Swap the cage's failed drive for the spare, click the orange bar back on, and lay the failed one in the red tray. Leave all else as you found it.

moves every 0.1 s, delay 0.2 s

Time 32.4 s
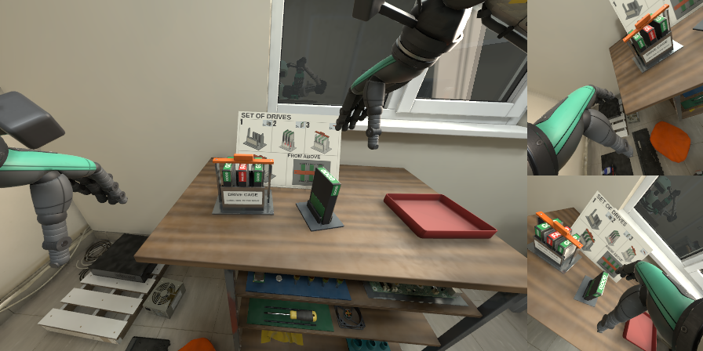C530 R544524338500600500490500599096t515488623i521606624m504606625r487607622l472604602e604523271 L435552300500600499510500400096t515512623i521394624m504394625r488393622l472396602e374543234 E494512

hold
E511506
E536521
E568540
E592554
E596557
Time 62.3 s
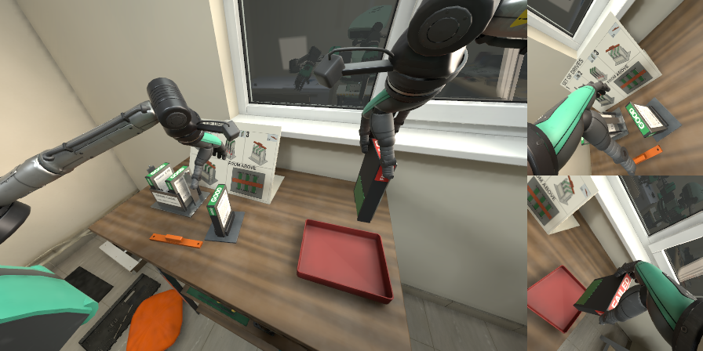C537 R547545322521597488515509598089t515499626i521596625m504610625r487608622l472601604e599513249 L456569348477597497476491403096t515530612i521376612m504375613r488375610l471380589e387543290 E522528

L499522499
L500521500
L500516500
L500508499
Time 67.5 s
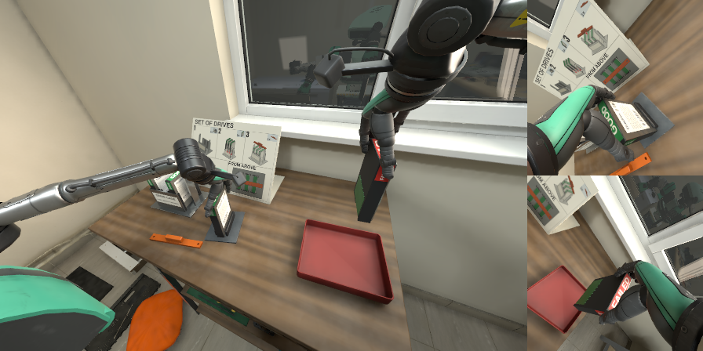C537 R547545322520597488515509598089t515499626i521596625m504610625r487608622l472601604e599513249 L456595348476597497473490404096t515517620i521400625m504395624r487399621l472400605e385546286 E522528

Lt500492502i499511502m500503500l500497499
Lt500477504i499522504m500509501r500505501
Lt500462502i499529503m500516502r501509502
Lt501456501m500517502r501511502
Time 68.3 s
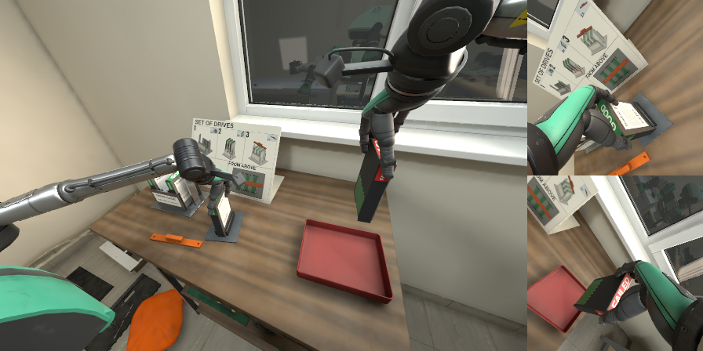C537 R547545322520597488515509598089t515499626i521596625m504610625r487608622l472601604e599513250 L456595347476597497472490405084t516502625i522417627m502390624r486394621l472402606e385546287 E522528

Lm503528501
hold
hold
Lt498459499i497504500
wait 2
L499489501
L498476501
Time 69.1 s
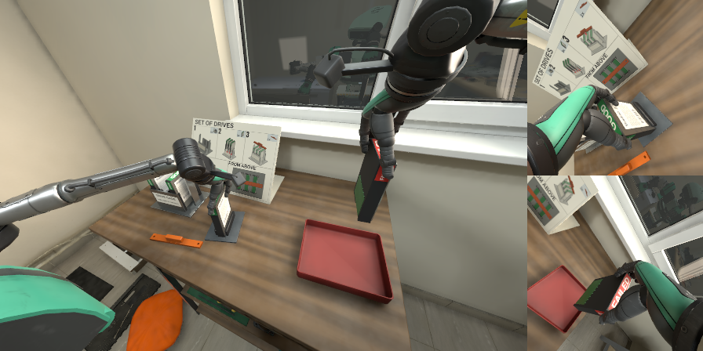C537 R547545322520597488515509598089t515499626i521596625m504610625r487608622l472601604e599513250 L456595347476597497472490405083t516502625i523418626m503390624r486394621l473407608e384546287 E522528

L498459500t497460499m503529501r504517503
L497447497501500501500
L490443492501501501500
L482446488500503500500t495460499m504529501
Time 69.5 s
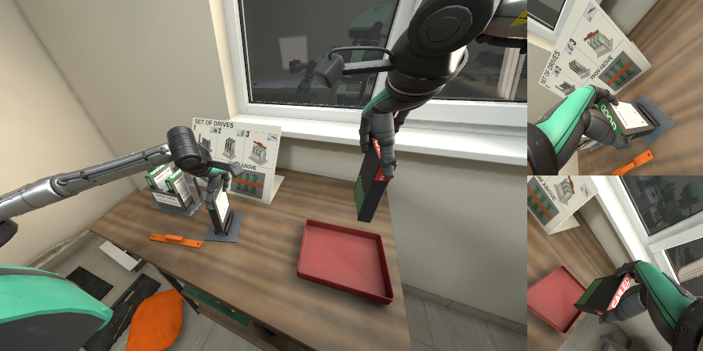C537 R547545322521597488515509598089t515499626i521596625m504610625r487608622l472601604e599513249 L456587347476597496472490404082t517501626i522418626m502390624r486393621l473407608e385544286 E522528

L473450490500504500500
L467454496500504500500
L461461507500504500500
L458468517500504500500t496461499m503530501r504516503
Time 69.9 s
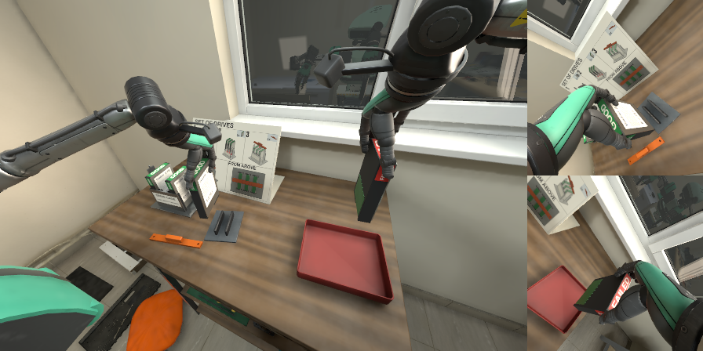C537 R547545322520597488515509598089t515499626i521596625m504610625r487608622l472601604e599513249 L449566344476597498469490405082t516501626i522418626m503390624r486393621l472407608e381538282 E522528

L457474525500504500500
L458478530501504500500
L459484534501503500500
L460488536501503500500
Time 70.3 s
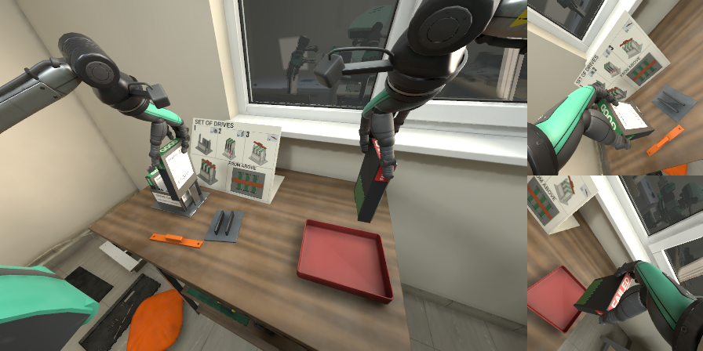C537 R547545322520597488515509598089t515499626i521596625m504610625r487608622l472601604e599513249 L432552351476597498464489407082t515501626i522418626m503390624r487393621l472407608e378532274 E522528

L462493539
L464496540501502501500i497504499m504531501r503518503
L466498540501502501500e515510526
L469499537501502501500
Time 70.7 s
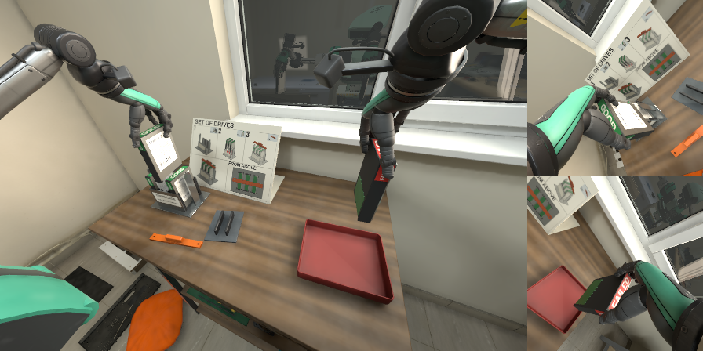C537 R547545322521597488515509598089t515499626i521596625m504610625r487608622l472601604e599513249 L415548366476597500460490409082t514501626i522418626m503390624r487392621l472407608e380535279 E522528

L479504525
L490510512
L497506503
L499500499501500500500
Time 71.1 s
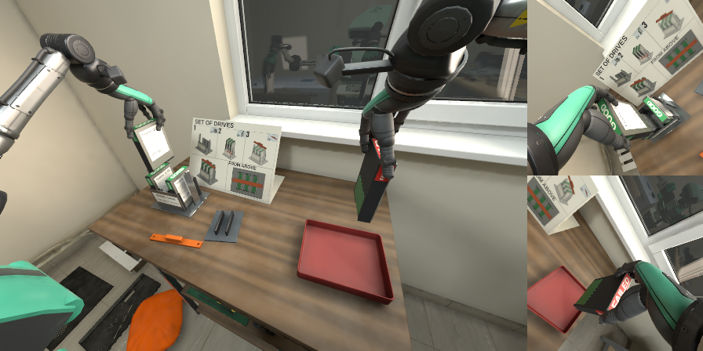C537 R547545322521597488515509598089t515499626i521596625m504610625r487608622l472601604e599513249 L402549381476597500458489410082t514501626i522418626m504390624r487392621l472407608e386538288 E522528

L501497499
Lt498462499i497504500
hold
hold
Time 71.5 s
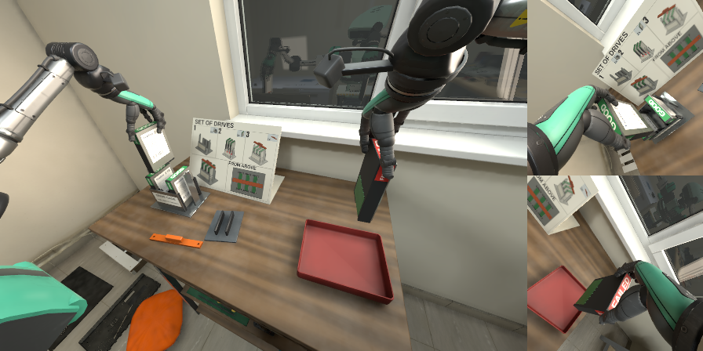C537 R547545322521597488515509598089t515499626i521596625m504610625r487608622l472601604e599513249 L401552382476597500458490410082t514501626i522418626m504390624r487392621l472407608e386539288 E522528

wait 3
Lr503519504
L501497498
hold
hold
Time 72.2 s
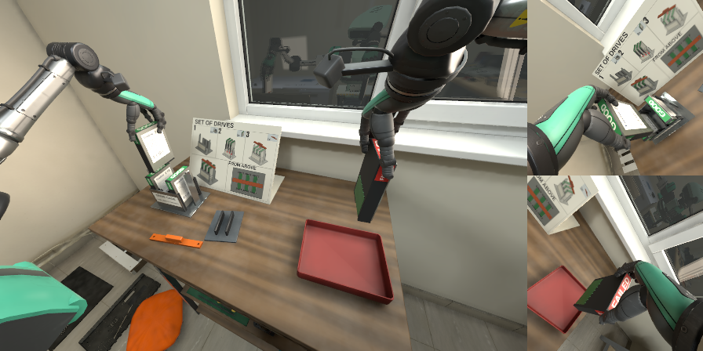C537 R547545322521597488515509598089t515499626i521596625m504610625r487608622l472601604e599513249 L401552382476597500458490410082t514501625i522418626m504390625r487393621l472407608e386539288 E522528

hold
Lt499462500i496503500m504531501r503520503
hold
hold
L501501499497502499500
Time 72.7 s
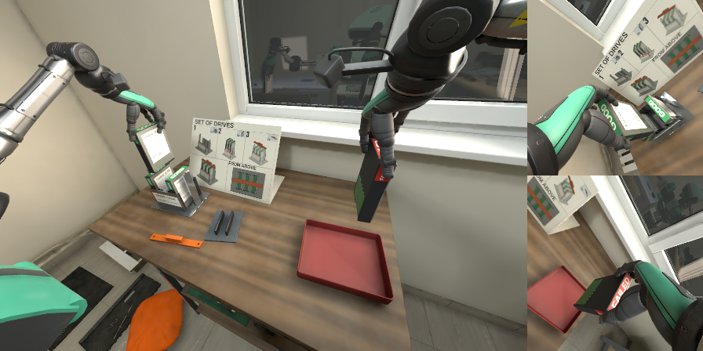C537 R547545322521597488515509598089t515499626i521596625m504610625r487608622l472601604e599513249 L402552382476597500458490410082t514502625i522419626m504390625r487393622l472407608e386539288 E522528

L503507500494503497500
L503520501495502498500
L501531501497501499500
L499532499
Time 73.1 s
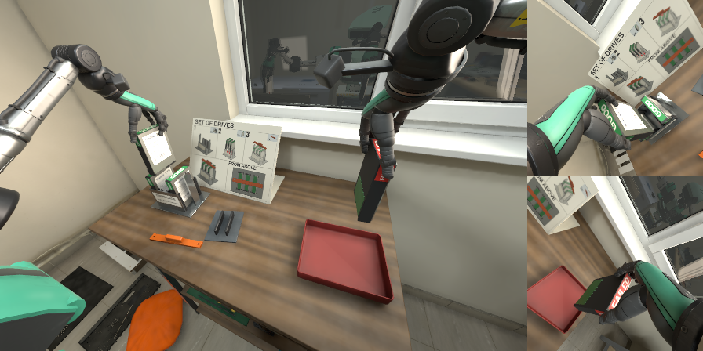C537 R547545322521597488515509598089t515499626i521596625m504610625r487608622l472601604e599513249 L402554382478598495455486412083t514502625i521419626m504390625r487393622l472407608e387539290 E522528

L500524498
L501513498
L501507499
L500504499
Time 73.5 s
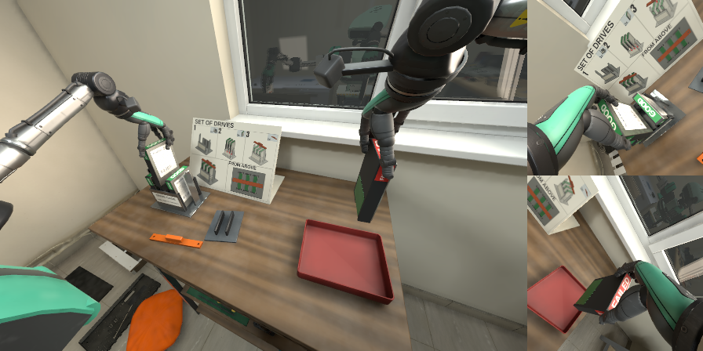C537 R547545322521597488515509598089t515499626i521596625m504610625r487608622l472601604e599513249 L402567382479597494455484412083t514502625i521419626m504390625r487393622l472407608e385541287 E522528

L500504499
L500502499
L501501499
L501500501t500462500m504531501r503520503
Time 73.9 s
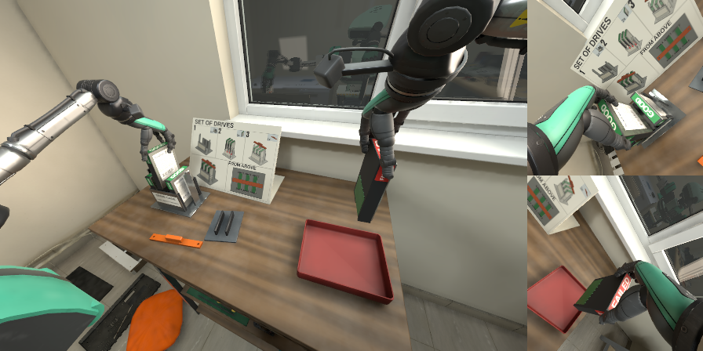C537 R547545322521597488515509598089t515499626i521596625m504610625r487608622l472601604e599513249 L402571383479597494455484412083t514502625i521419626m504390625r487393622l472407608e384541286 E522528

L502499503
L502498503
L501498501
L500500499502500500500
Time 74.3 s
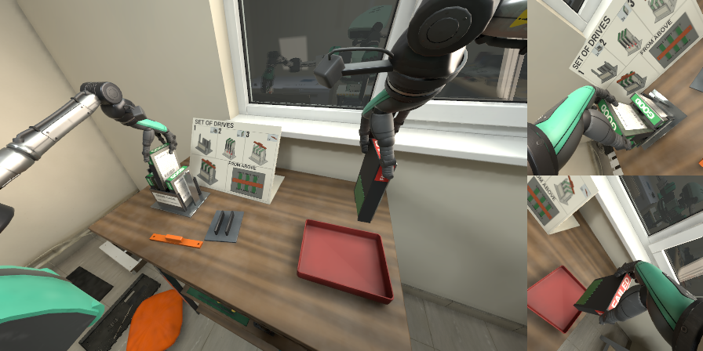C537 R547545322521597488515509598089t515499626i521596625m504610625r487608622l472601604e599513249 L403572384479597494454484412083t515502625i521419626m504391625r487394622l472407608e385542287 E522528

L499501497503500500500
L498502496504500499500
L498503495504499499500
L498506494504499499500
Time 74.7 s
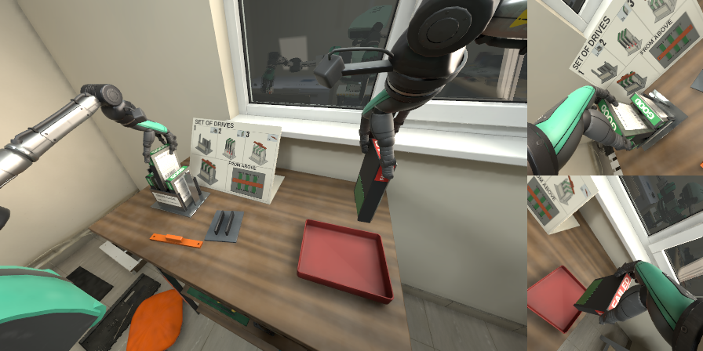C537 R547545322521597488515509598089t515499626i521596625m504610625r487608622l472601604e599513249 L403572383479598495454486412083t515502625i522419626m504391625r487394622l472407608e384542286 E522528

L498506493504500499500i496504499m504531500r504520503
L498503495
hold
hold
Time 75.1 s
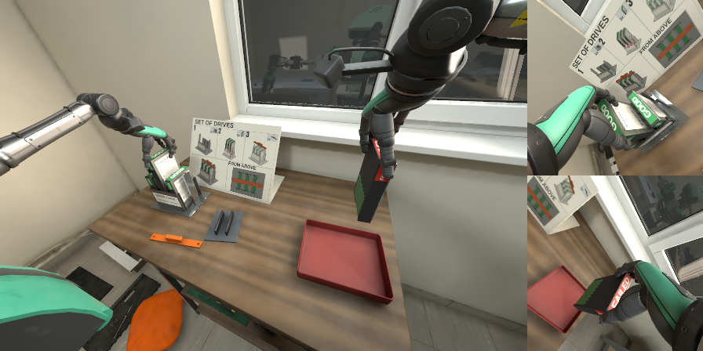C537 R547546322521597488515509598089t515499626i521596625m504610625r487608622l472601604e599513249 L402576381481598500454491412083t515502625i522419626m504391625r487394622l472407608e381538280 E522528

L500497499
L500499499
L500508499
L499519498
L499527498
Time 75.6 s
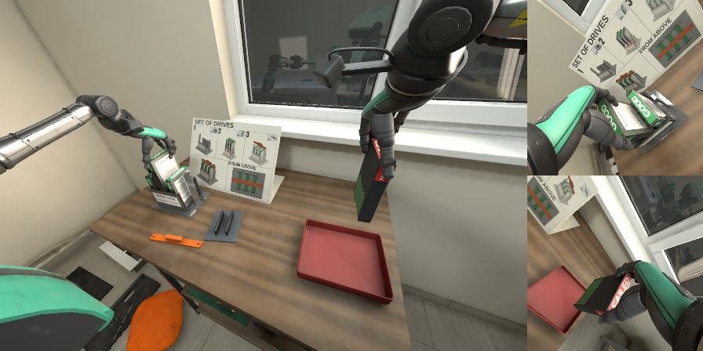C537 R547545322521597488515509598089t515499626i521596625m504610625r487608622l472601604e599513249 L402576381481598500454491412083t515502625i522419626m504391625r487394622l472407608e380538280 E522528

L499529499
L499526499
L498520499
L498514499
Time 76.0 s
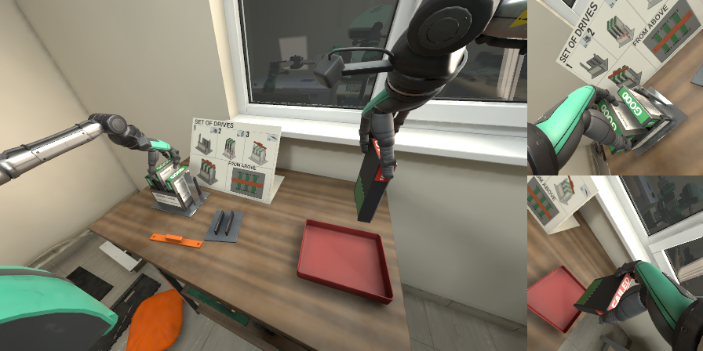C537 R547545322521597488515509598089t515499626i521596625m504610625r487608622l472601604e599513249 L402589381481598500454491412083t515502625i522419626m504391625r487394622l472407608e379538279 E522528

L498509499
L499504500
hold
hold
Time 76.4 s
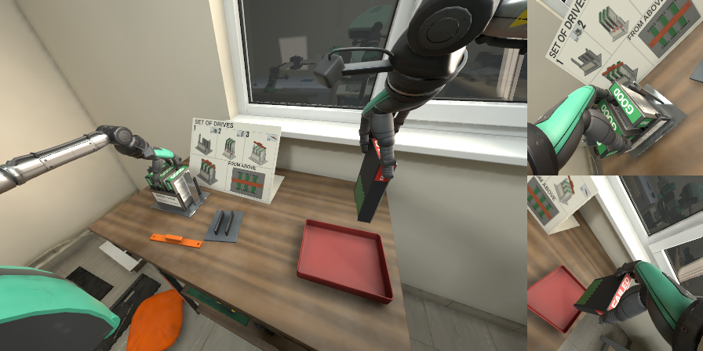C537 R547545322520597488515509598089t515499626i521596625m504610625r487608622l472601604e599513249 L402595381481598501453492412083t515503625i522419626m504391625r487394622l472407608e379538279 E522528

hold
L498501499t499481502i498502500m502516502r502510502l500499500
Lt500499500i500499500m500500501r500500501l500499500
Rt496544497m502468500r502481503 L498500500t500501499m500499499r500499500
L498499500t500501499i500498500m500499499r500499499l500499499
L498498499t500501499i499497500m500498498r500499498l500497499
L499495499t500503499i499496500m500498498r500497498l500496498
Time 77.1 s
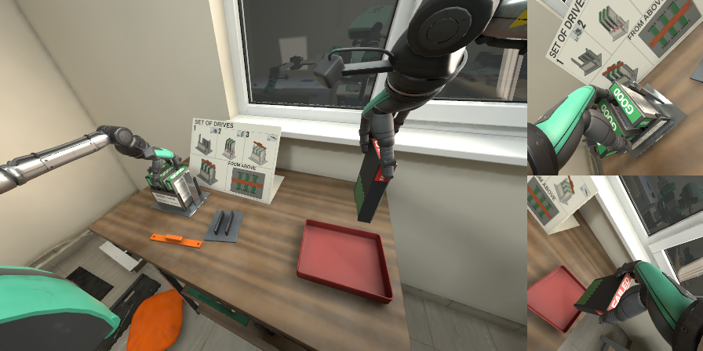C537 R547546322520597488515509598089t515499626i521596625m504611625r487608622l472601604e599513249 L401595381481598501454492412086t515505625i523419626m503389625r487392622l472406608e379539279 E522528

L499489499t500511496i499484499m500493494r501495496l499490495
L499481499t500519492i498472496m501489491r501491494l499480488
L499474499t502520491i498465490m501492494r501489492
L500471499t499512493i497468484m500497498r500493496
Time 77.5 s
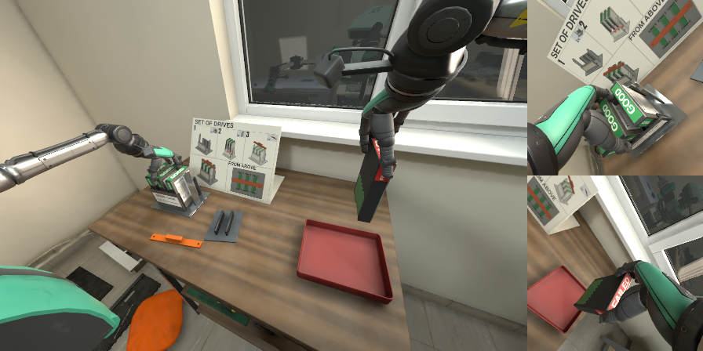C537 R547545322520597488515509598089t515500626i521596625m503611625r487608622l472601604e599513249 L401593381481598501454491412094t515508623i523413626m503386622r487389619l473405607e379538279 E522528

L500475499t499504497i499482488m500502501r500498499
L500482499t499499500i500497497m500504502r500502502
L500490499t501497502i501504501
Lt503498502i501504502
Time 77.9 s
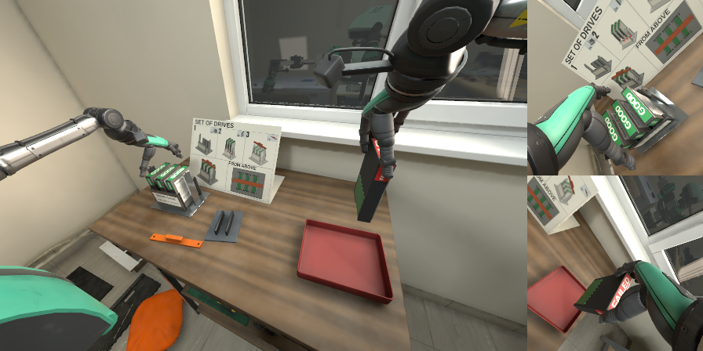C537 R547545322521597488515509598089t515500626i521596625m503611625r487608622l472601604e599513249 L401582381481598501454492411096t515526615i520376615m504379617r488380613l472387596e379537279 E522528

Lt501498501m500501501
Lt499499501i501498498
Li501497497
Rt495543497r502480504
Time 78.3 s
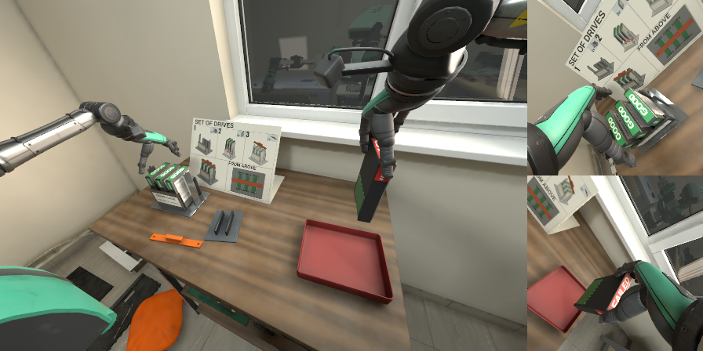C537 R547545322521597488515509598089t515500626i521596625m503611625r487608622l472601604e599513249 L401580381481598500454491411096t517523617i521384619m504382618r488382615l472387596e379537279 E522528

L499500500i500497497
Li500497497
Li500497497
L500499500i500496497
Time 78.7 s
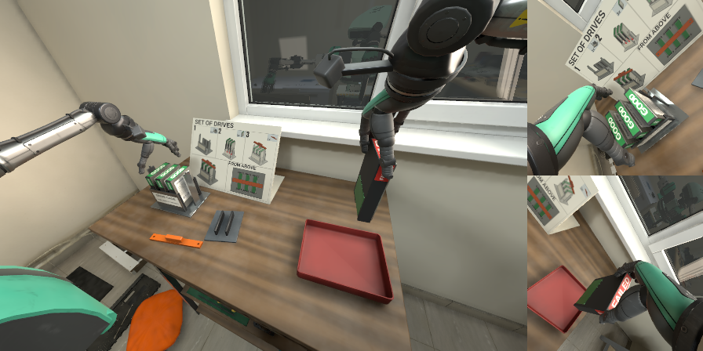C537 R547545322521597488515509598089t515500626i521596625m503611625r487608622l472601604e599513249 L401580381481598500454491411096t515523617i521384620m504383619r488382615l472387596e380537279 E522528

Li500496497
Li500496497
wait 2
L502490495t500495503i500514506m500505503r500504503l500504503
L504482489500499499500t500489506i500519506m500510506r500510506l500509507
L510482474500498499500t500488506i500519504m500512506r500512506l500511507
L516490459500497498500t500490504i500509501m500512504r500512504l500511507e487471465
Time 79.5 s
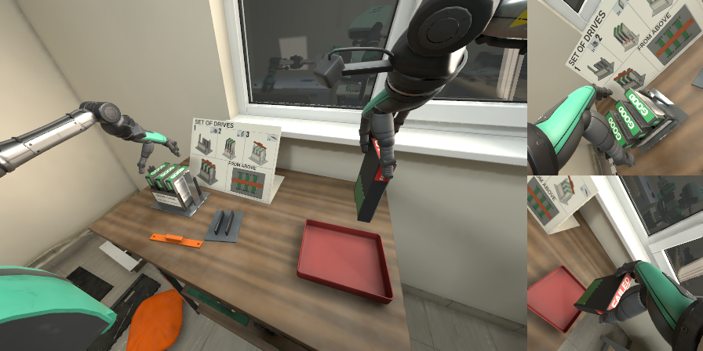C537 R547545322521597488515509598089t515500626i521596625m503611625r487608622l472601604e599513249 L402579381481598500454491411096t515523618i521387621m504383619r488383615l472388597e379537279 E522528

L520494450500496497500t500489502i501508499m500512501r500511502e488468457
Rt494543497 L520496448500495496500t500489501i500511500m500511500r500511501
L519500447499495496500t500493501i500512500m500512500r500512500l500502501
L518505448499494496500t500493500i500512500m500513500r500512500l500505502
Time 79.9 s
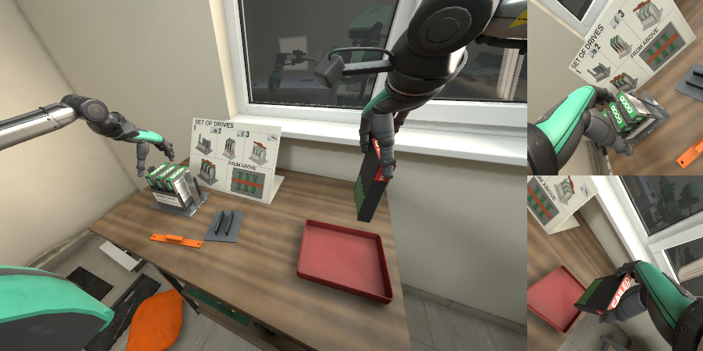C537 R547545322520597488515509598089t515500626i521597625m503611625r487608622l472601604e599513249 L407573366483599501458493410092t515509624i521406625m504398625r488397621l472401605e375526266 E522528

L515512448500493495500t500490500i500505500m500512500r500511500l500507503
L511520452500492493500t500489500i500505500m500512500r500512500l500507503
L503532465500491492500t500489500m500505500r500510500l500510502
L495543480500491493500t500490500m500505500r500505500l500509501
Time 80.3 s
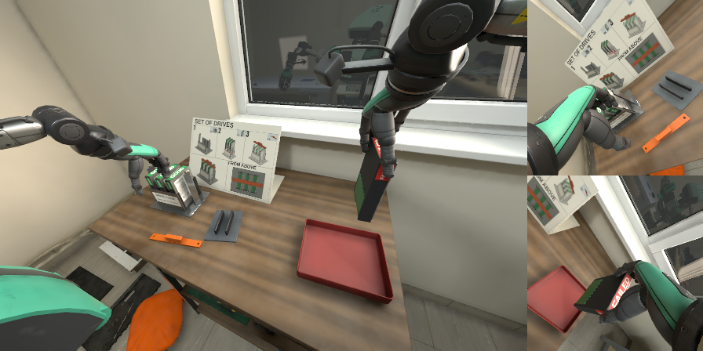C537 R547545321520597488515509598089t515500626i521597625m503611625r487608622l472601604e599513249 L415575345489599500465496406066t515498625i521421625m504414625r488412622l472406608e374515247 E522528

L491548492500493495500t500496500i500503500m500501500r500503500l500509500e498503502
L492547499500495496500t501484498i500510499m500506499
L495543502t500498500i500499500m500502500l500501500
L498539500t500491499i500503500m500504500l501500500
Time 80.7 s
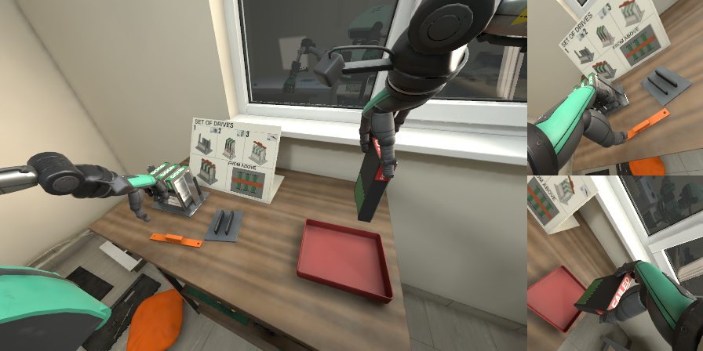C537 R547545322520597488515509598089t515500626i521597625m503611625r487608622l472601604e599513249 L415591335498600500477499403049t515486625i521423625m504421625r488421622l472418610e375512240 E522528

L499531500t499505501i500494501m500499501
L500523500i500497500l500501500
L499512500
hold
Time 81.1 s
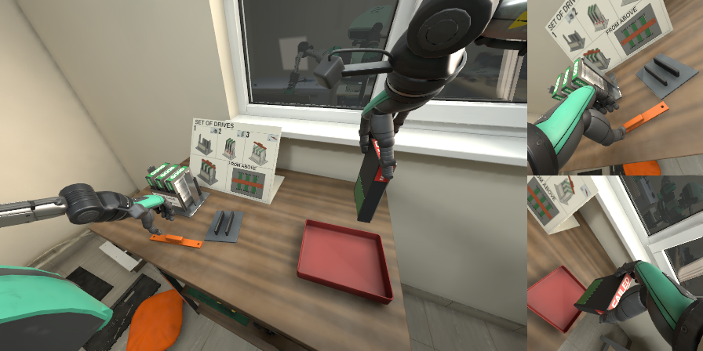C537 R547546322521597488515509598089t515500626i521597625m503611625r487608622l472601604e599513249 L414608335500600499478500402038t515479624i521426625m504424625r488422622l473420609e374517247 E522528

L500499499
hold
L500499499500499500500
hold
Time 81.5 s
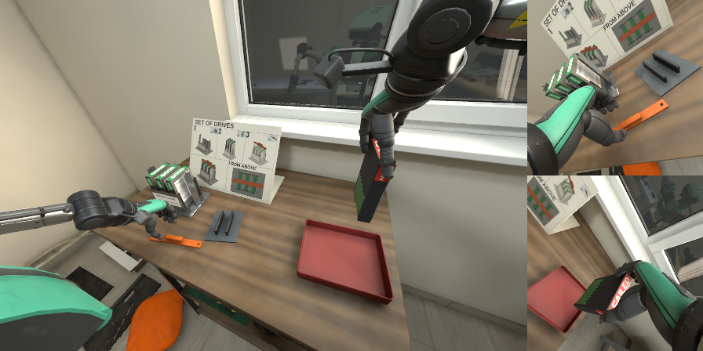C537 R547546322521597488515509598089t515500626i521597625m503611625r487608622l472601604e599513249 L414611335500600500478500402045t515483625i521423625m504423626r488422622l472420610e373519248 E522528

hold
hold
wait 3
L500509500501501500500t501494500i500505500m500505500r500505500l500503500
L501519499
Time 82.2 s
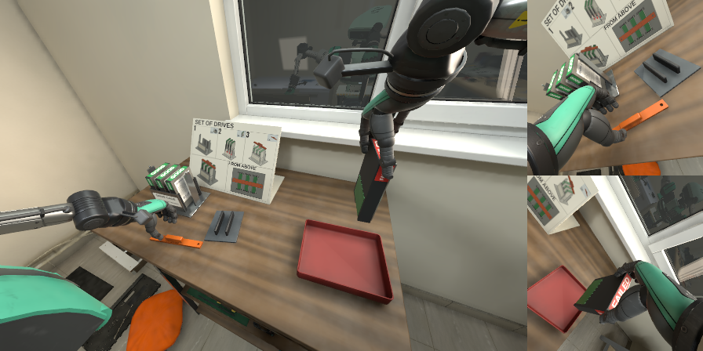C537 R547546322521597488515509598089t515500626i521597625m503611625r487608622l472601604e599513249 L414611335500600500479500402045t514483625i521423625m504423626r488422622l472420610e373519248 E522528

L501524499t500494500i500505500m500506500r500505500l500504500
L500523500t500495500i500505500m500506500r500505500l500504500
L500519500t500495500i500505500m500506500r500505500l500504500
L500512500t500495500i500505500m500506500r500505500l500504500
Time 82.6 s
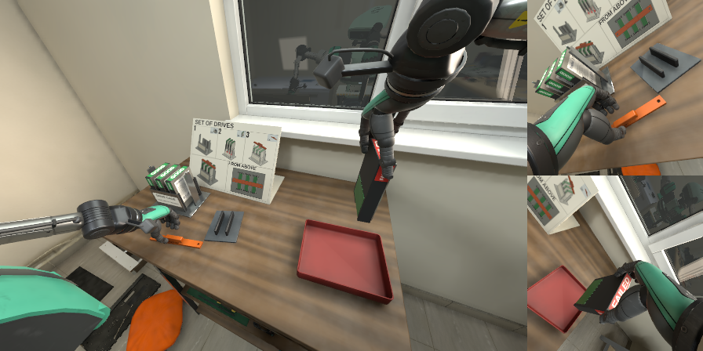C537 R547546322521597488515509598089t515500626i521597625m503611625r487608622l472601604e599513249 L414619335500600500478500402034t515477625i521428625m504429626r488427622l472424610e373522250 E522528

L499506500t500494500i500505500m500506500r500505500l500505500
L500503500t500494500i500505500m500506500r500505500l500505500
Lt500495500i500505500m500506500r500505500l500505500
L500500499t500494500i500505500m500506500r500505500l500506500
